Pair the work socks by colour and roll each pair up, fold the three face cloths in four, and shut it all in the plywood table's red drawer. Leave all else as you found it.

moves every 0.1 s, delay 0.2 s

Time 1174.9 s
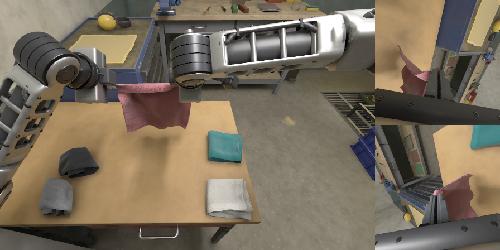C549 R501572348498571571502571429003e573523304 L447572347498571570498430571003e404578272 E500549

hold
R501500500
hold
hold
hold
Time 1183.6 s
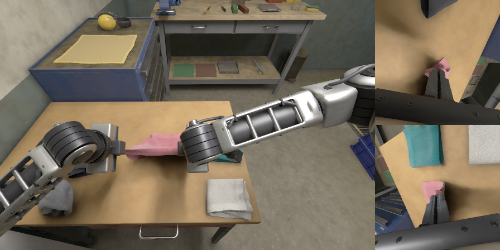C549 R505608318499586550502550414003e575544303 L450607317499587550498450587003e400588247 E500549

R501477517505501500500 L498474515505500500500
R501479514505501499500 L498476512505499501500
R501488501503500499500 L499485499503499501500
R501498489 L499495487e499502493
R501501489 L499500487
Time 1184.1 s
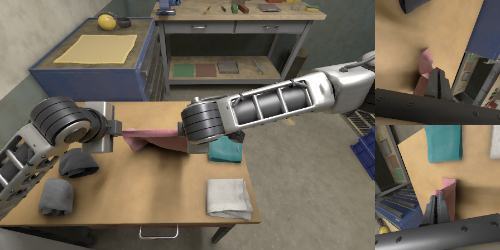C549 R505597326499582557502558418003e576538303 L450594324498582557498443582003e401586255 E500549

R501501495
hold
hold
hold
hold
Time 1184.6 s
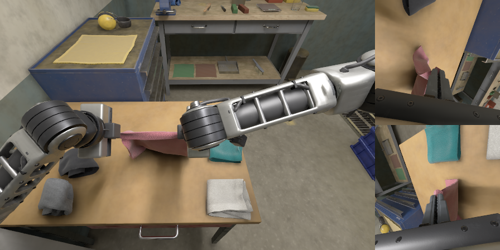C549 R505597323498581558502558419003e576538303 L450593320498581558498442581003e401587253 E500549

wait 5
R501500499 L499500499500500500500
R501504494498501500500 L498506494498500500500
R500509488495501500500 L498512488496500500500
R500511485494500500500 L498515486495500500500
R501511485495500499500e497504500 L498515486494500500500
R501511485494500499500e497504500 L498515486494499500500
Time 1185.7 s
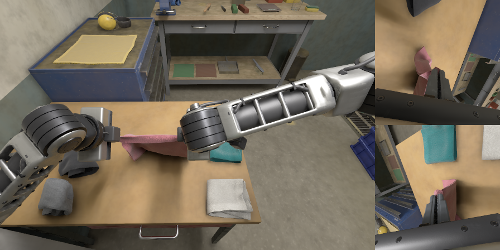C549 R505598320499583555502555417003e576539303 L450596318499583555498445583003e400587251 E500549

R500511484494500500500e499504500 L498516485494499500500
R501512484493501500500e499507499 L498516484493500500500
R501513484492501499500 L499514484492500500500
R501514484492500499500 L499514484492500500500
R501515484492500500500 L499514484492500500500
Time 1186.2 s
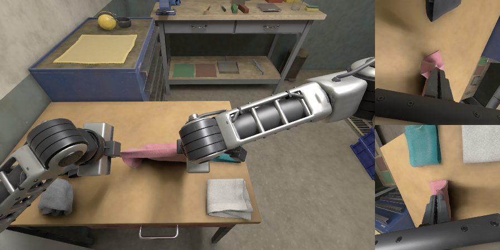C549 R505604313499589546502546411003e575542303 L450604310499589546498454589003e399587246 E500549

R502514484492500500500 L499514484491500501500
R502514484491500499500 L499514484491499501500
R501514484492500499500 L499515484493499500500
R501514485494500499500 L499515485494500500500
R502514485495500500500 L499514486495500500500
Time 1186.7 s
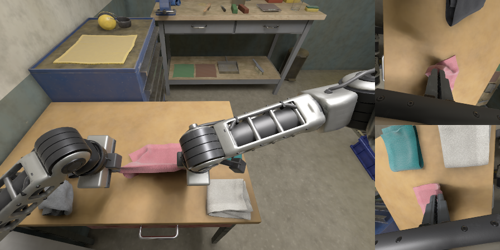C549 R505611305499594534502534406003e575547302 L450611303499594534498466594003e399588243 E500549

R502515486495501500500 L499514486495500501500
R501515486495501499500 L499514486495500501500
R501513487495500499500 L498513486495500500500
R501508491 L498508491
hold
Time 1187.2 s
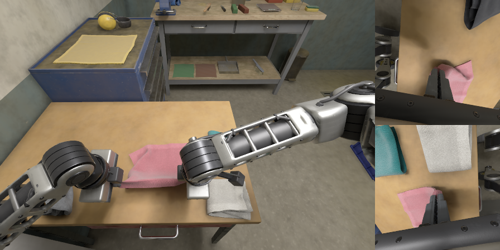C549 R505619297499597524502524403003e574552301 L450619295500597524498476597003e398588237 E500549

hold
hold
R502503495497500499500 L499504496497499501500
R503507492495500499500 L500507491495499501500
R503508491494500499500 L500508490494500501500
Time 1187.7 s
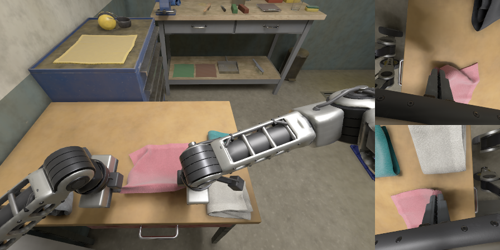C549 R505622295499598521502521402003e574554300 L450621293500598521498479598003e398588236 E500549

R503508491493500500500 L500508490494500501500
R503508491493500500500 L500508490494500501500
R503508490494500499500 L500508489493500501500
R502508487494500499500 L500508486493500501500
R502507484494500499500 L499507484494500501500e502503493
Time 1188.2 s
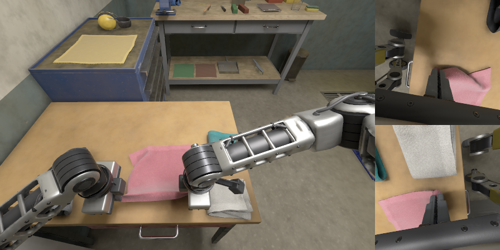C549 R506626290499599510503510401003e576556299 L451626288500599511497489599003e399589235 E500549

R502506483494500499500e499503499 L499506483494500500500
R502505484494500499500 L499505484494500500500
R501504490496500499500 L498504490
L498502496498499501500
hold
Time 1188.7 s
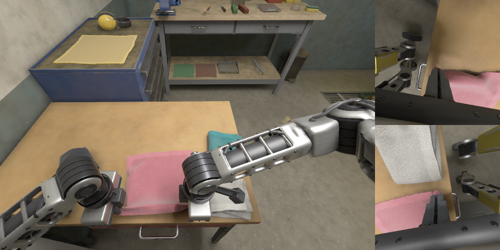C549 R506629283500600501503501400003e575559298 L451629280500600501497499600003e399590232 E500549

hold
R501491506500500500500 L498492505501500501500e495497509
R500483513501499500500 L497485511503500501500e491492517
R499480517502499499500 L496482513503500500500e489489520
R499481517502499499500 L496482513503499500500e489488520
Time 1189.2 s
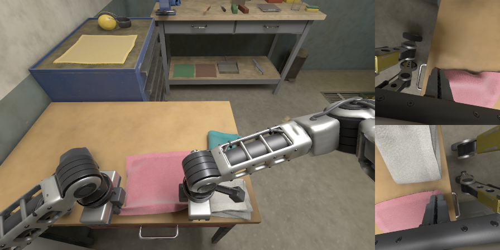C549 R506627284500600501503501400003e575558298 L451627281499600501497499600003e399589233 E500549

R499485517500499500500 L496486514e491488520
R499490518499499500500 L497491515500499500500e493489520
R499492518498499499500 L496493516500498500500e494489519
R499492518498498499500 L496494515500498501500e494489519
R499492518 L496494515500498501500e495487518
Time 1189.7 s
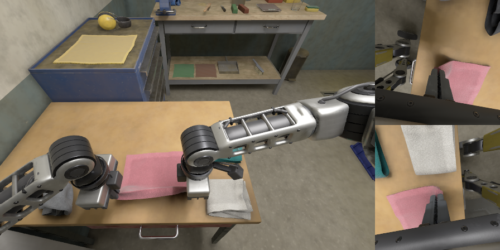C549 R505619293499600502505502400003e576552300 L450620289500600505495495600003e394583244 E500549

R499494518498498499500 L496494515499498501500e496488517
R499497518497499499500 L496497515e499493514
R499501518497499499500 L496501515498499500500
R500502517496499500500 L497503515497499500500
R500503517496499500500 L497503516e503497512
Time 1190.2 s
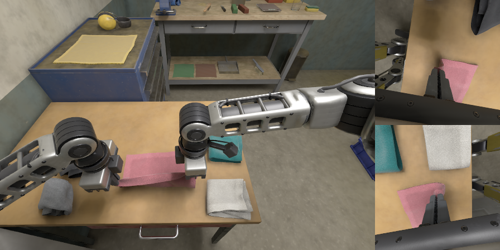C549 R504617303500600498508498400003e575549301 L449618297500600504493496600003e392578253 E500549

R500503517496499499500 L497503515498499501500e501493514
R500503516496499499500 L496503514497499501500e501494512
R500502510 L497502509
hold
hold
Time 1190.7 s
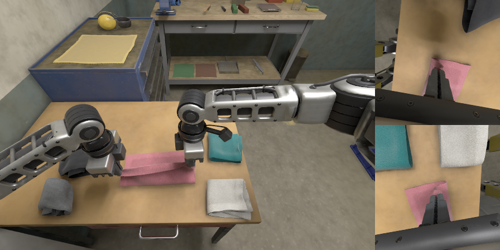C549 R503618311500600491509491401003e572549302 L448620305500600500491500600003e394577259 E500549

hold
hold
R502504505498500499500 L498504505
R501507510497501499500 L497508511499500500500
R500509513496501499500 L497509514498500500500
R501509513496501498500 L497509513498500501500
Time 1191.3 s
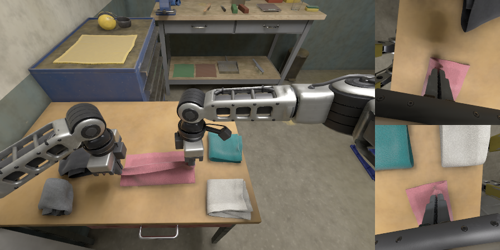C549 R503619313500599490509490401003e571550302 L448620306500600500491500600003e394577260 E500549

R501510512496500498500 L497509513498500501500
R501510512496500499500 L497509513
R501511511497501499500 L497510511499500500500
R501512509497500499500 L497512509498500501500
R501513507497500499500 L497513508498500501500
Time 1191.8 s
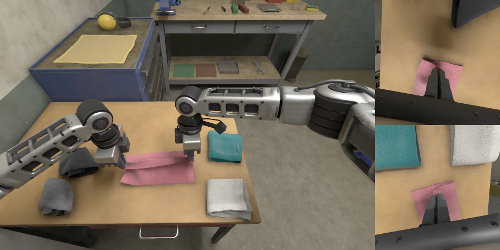C549 R502624319502598483508483402003e566553302 L447625313501600497492503600003e398578263 E500549

R501513507497500499500 L497513508498500501500
R501513508497500499500 L497513507
R501513507497500499500 L497512507499500501500
R502508504 L497507505
hold
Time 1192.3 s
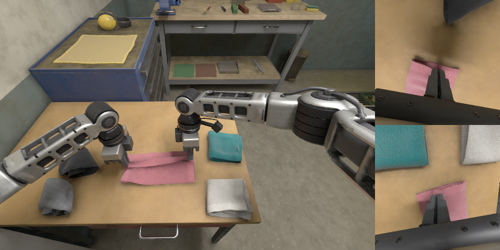C549 R502631323502597477508477403003e561557301 L447632318501600494492506599003e401580265 E500549

R502500501
hold
R501500501499500500532 L497501500499500501532
R501498505 L497501503
R500497508 L499500507499500500500
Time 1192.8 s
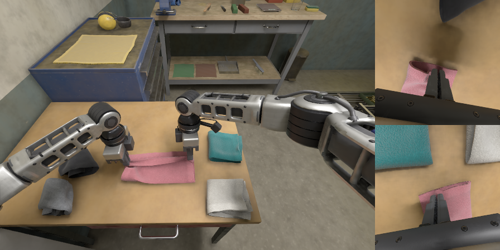C549 R502633324502597476508476403003e559558301 L447633319501600494492506600003e402580266 E500549

R499497506 L501499505499500500500
R500497503500500500510 L500498503499500500510
R499491504502500501500 L500491504
R500483506504500501500 L500483506
R503477503506500500500e516483504 L498476502502500500500
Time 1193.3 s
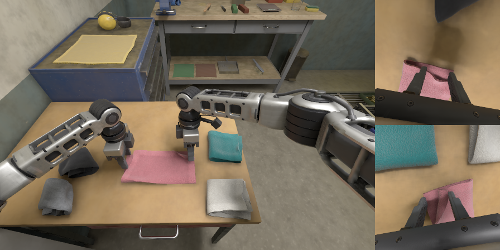C549 R502632327502597476507476403045e558557301 L446633321500600492492508599045e403580268 E500549

R506475498508500500505e522481504 L495473498504500501505
R507473495509500501500 L493473496505500501500
R507475495509500501500 L494475496504500500500
R505485497 L497484498502500500500
R502495499 L499495499501500500500
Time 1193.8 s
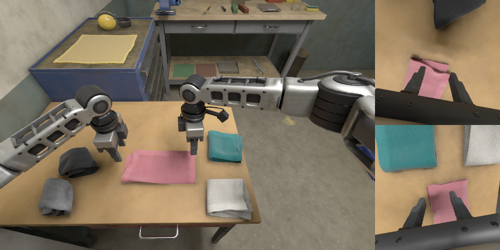C549 R505619327501599490508490401050e567549303 L444620322499600498492502600050e399576269 E500549

L500500500
R500500500500500500500
hold
hold
R511497499503501500500 L501502500500507500500
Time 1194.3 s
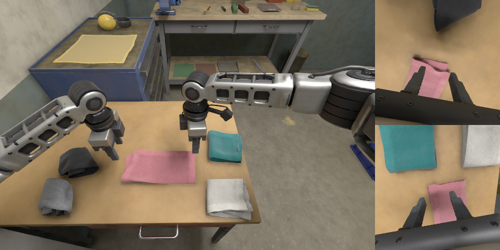C549 R506616327500600493508493401050e570547303 L443617321499600499492501600050e397575268 E500549

R523493497505501500500 L502504499501515499500
R529491495507500500500 L502505498501518499500
R528491495507500500500 L502505498500518499500
R527491495506501500500 L502505498501518499500
R527491495506501500500e530489488 L502505498501518500500
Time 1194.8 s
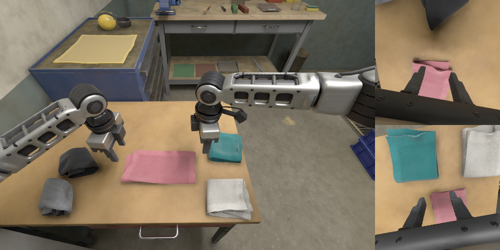C549 R515613325500600501507501400050e579545301 L444619321500600500513500599050e396574267 E500549

R528491495506500500500 L502505498501518500500
R528490496506500500500 L502504498501518499500
R528491495506501500500 L502504498500518499500
R527491495507501500500 L502504498500518499503
R527491495507501500500 L502505498501518499500
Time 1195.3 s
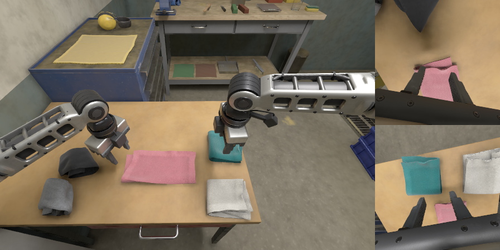C549 R530608323500599513506513401050e596540294 L445621319502600501545498589050e395573267 E500549

R527490496506500500500 L502505498501517499500
R528490496506500500500 L502505498501517499500
R528491495506501500500 L502505499501518499500
R528491495506501500500 L502505498501518499500
R528491495507500500500 L502504498501518499500
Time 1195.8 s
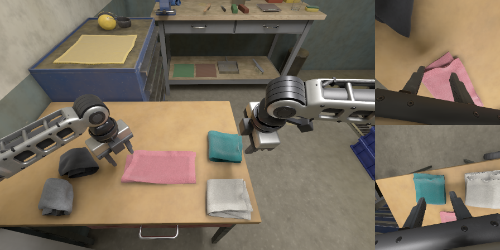C549 R545603320500597525505525403050e610537282 L446624319504600501572496569053e394572266 E500549

R527490495507500501500 L502505497501518499500
R527490495506501500500 L503505498501517499500
R527490496506501500500 L503505498500517500500
R528491496507501500500 L502505498500518500500
R528491495507501500500 L502505498501518499500
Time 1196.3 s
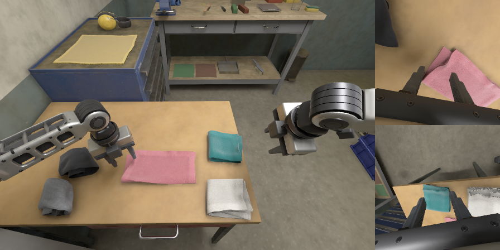C549 R560598318499593537504537407050e622535266 L448627318506600501591494541053e393571266 E500549

R528490494506500500500 L502504498501518499500
R528490495506500500500 L502504498501518499500
R526491496506501500500 L502504498501516499500
R516495497504501500500 L501503498500510500500
hold
